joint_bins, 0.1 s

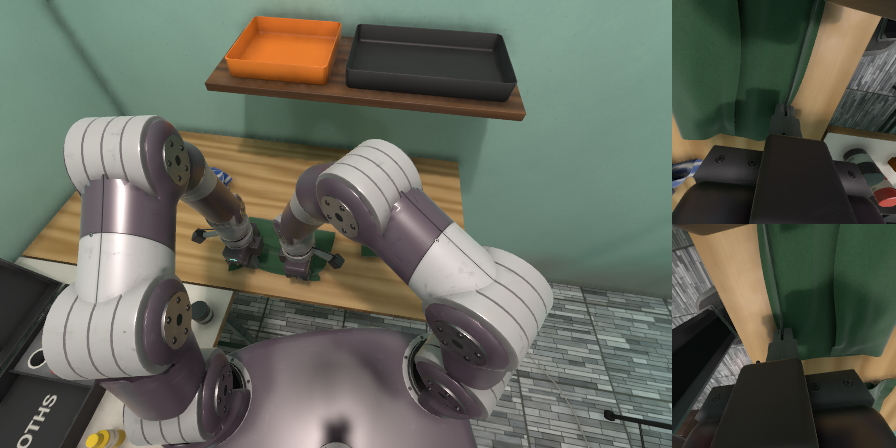R joints -41 15 46 91 0 27 -34, 327 43 773, 0 1 -100, 96 -27 0, 2. L joints -2 18 34 110 0 19 -103, 372 177 773, -1 0 -100, -96 27 1, 2. Torso joints 598. Base. Head -6 56. Camera 11 -6 1461, 55 -6 -83, -10 -100 0

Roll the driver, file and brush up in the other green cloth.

129 126 126 129 128 131 127 0 128 126 126 128 128 131 128 6 128 128 128 128 128 128
